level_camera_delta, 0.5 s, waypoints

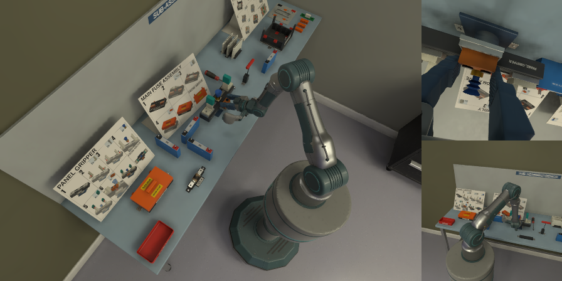R 138 1233 898, -72 53 45, -52 0 -85, 55. Base. Camera 1334, 5 88 47, 100 -6 0

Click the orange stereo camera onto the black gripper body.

R500508500500500500490 B500500500
